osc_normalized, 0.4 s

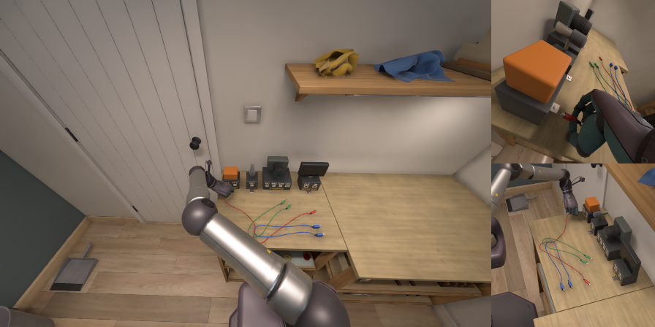R 591 285 29, 15 -1 -99, -6 -100 0, 0, tips 18 37 105, 19 57 107, 6 45 63, -10 43 56, -22 42 51. Base. Camera 25 159 801, 73 2 -69, 3 -100 0

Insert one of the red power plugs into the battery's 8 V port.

[0.091, 0.004, 0.001, 0.000, 0.000, 0.000, 1.00, 0.000, 0.000, 0.000, 0.000, 0.000, 0.000, 0.000, 0.000, 0.000, 0.000, 0.000, 0.000, 0.000, 0.000, 0.000, 0.000, 0.000, 0.000]
